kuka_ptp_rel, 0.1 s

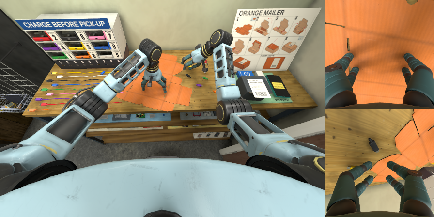R joints 47 5 -4 66 33 -91 -103, 655 -157 901, 32 45 -84, -39 87 31, 30, tips 19 -23 131, 19 23 131, -19 23 131, -19 -23 131. L joints 56 8 -53 74 47 -106 -50, 522 37 865, 1 0 -100, 16 99 0, 107, tips 18 60 131, 19 -64 129, -19 -58 131, -19 61 130. Torso joints 671. Base. Camera 119 -2 1352, 48 -1 -88, -2 -100 0

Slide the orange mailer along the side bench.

R: PTP_REL {A1 -1.56, A2 -0.63, A3 1.21, A4 1.40, A5 -0.07, A6 2.37, A7 2.05}
R: GRIP(29.9)
L: PTP_REL {A1 -0.49, A2 0.07, A3 -0.03, A4 1.04, A5 -0.20, A6 -0.34, A7 1.25}
L: GRIP(100.0)
